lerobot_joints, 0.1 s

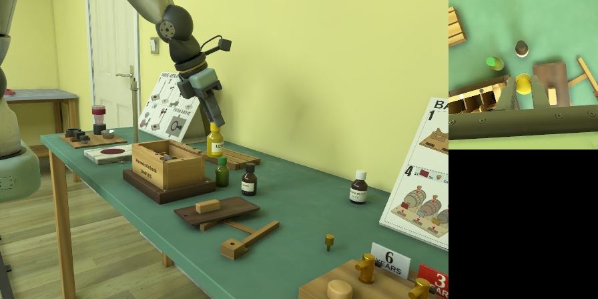R joints 48 17 10 117 22 23 -46, 473 -291 197, 43 -9 -90, -20 -98 0, 22. Torso joints 520. Camera -11 -947 332, 60 77 -24, 79 -61 3
{"j1.pos": 47.6, "j2.pos": 17.4, "j3.pos": 10.0, "j4.pos": 117.4, "j5.pos": 22.3, "j6.pos": 23.4, "j7.pos": -46.2, "grip.pos": 20, "t1.pos": 520.3}

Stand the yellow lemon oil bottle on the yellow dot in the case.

{"j1.pos": 48.4, "j2.pos": 11.1, "j3.pos": 13.3, "j4.pos": 124.3, "j5.pos": 24.8, "j6.pos": 23.6, "j7.pos": -49.8, "grip.pos": 0, "t1.pos": 520.3}
